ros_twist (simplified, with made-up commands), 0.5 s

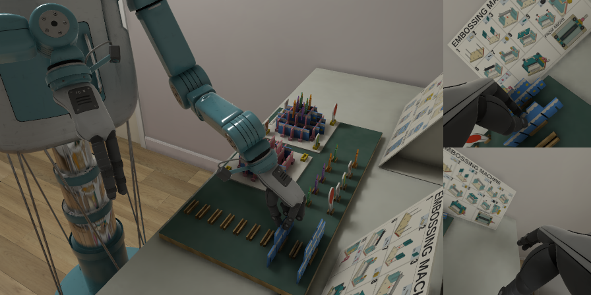R 473 19 330, 0 0 -100, 100 0 0, 96, tips 15 -12 123, 21 106 124, 4 106 125. L 527 343 89, 0 0 -100, -86 -51 0, 0, tips 15 -39 125, 16 -54 126, 6 -44 74. Base. Camera 1008 -53 710, -73 38 -56, 48 88 -3

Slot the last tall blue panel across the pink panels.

right_twist: {linear: {x: 0.000, y: 0.000, z: 0.000}, angular: {x: 0.00, y: 0.00, z: 0.00}}
right_gripper: {position: 0.096}
right_thumb: {thumb_x: 0.000, thumb_y: 0.000, thumb_z: 0.000}
right_index: {index_x: 0.000, index_y: 0.000, index_z: 0.000}
right_middle: {middle_x: 0.000, middle_y: 0.000, middle_z: 0.000}
left_twist: {linear: {x: -0.011, y: 0.006, z: 0.036}, angular: {x: 0.00, y: -0.02, z: -0.06}}
left_gripper: {position: 0.000}
left_thumb: {thumb_x: 0.002, thumb_y: -0.008, thumb_z: -0.005}
left_index: {index_x: 0.002, index_y: 0.008, index_z: -0.005}
left_middle: {middle_x: 0.000, middle_y: 0.000, middle_z: -0.008}
cmd_vel: {linear: {x: 0.000, y: 0.000}, angular: {z: 0.000}}
